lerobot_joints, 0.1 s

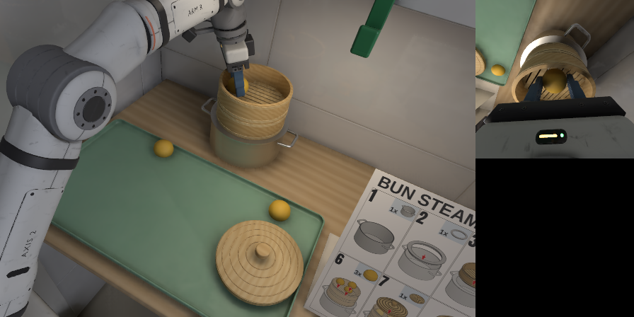R joints -5 34 55 -10 82 49, 721 22 995, 18 -16 -97, 68 73 0, 48. Torso joints 288. Camera 145 -322 1432, 62 33 -72, 58 -80 13
{"j1.pos": -5.4, "j2.pos": 34.0, "j3.pos": 55.3, "j4.pos": -10.5, "j5.pos": 81.6, "j6.pos": 49.1, "grip.pos": 44, "t1.pos": 288.5}

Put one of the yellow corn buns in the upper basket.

{"j1.pos": -5.4, "j2.pos": 33.6, "j3.pos": 59.1, "j4.pos": -10.5, "j5.pos": 78.2, "j6.pos": 49.7, "grip.pos": 43, "t1.pos": 288.5}
